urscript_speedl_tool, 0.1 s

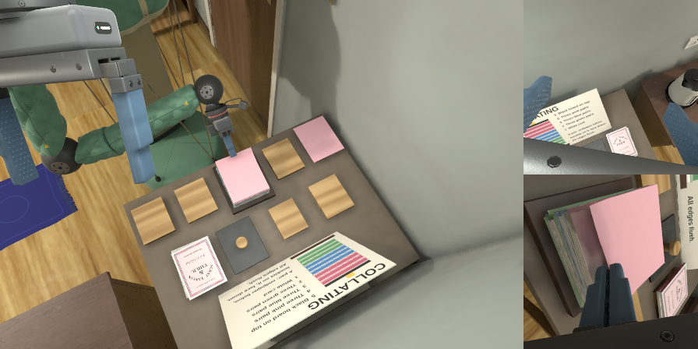R -78 960 464, 31 69 -66, 30 -73 -62, 1. L -154 268 114, 11 69 -72, -97 21 6, 110. Base. Camera 1859, 2 93 38, 100 -2 0

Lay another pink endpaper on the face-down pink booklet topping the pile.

speedl(in_tool([0.003, -0.006, 0.009, 0.00, 0.00, 0.00]), a=5) # right
rq_move(254) # right
speedl(in_tool([0.000, 0.000, 0.000, 0.00, 0.00, 0.00]), a=5) # left
rq_move(0) # left
set_base([0.000, 0.000, 0.00])
